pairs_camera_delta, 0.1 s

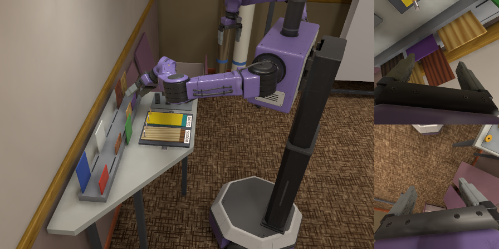R 218 -440 1639, -3 78 62, -91 24 -34, 94. L -244 -146 1480, -73 52 44, -47 7 -88, 93. Base. Camera 935, 2 -78 -63

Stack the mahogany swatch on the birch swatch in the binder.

R: position x=+0 y=+0 z=+0 | L: position x=-30 y=-14 z=+9 rotation rx=+22.5 ry=-15.3 rz=-9.1 | base forward=+0 left=+0 turn_left=+0.0
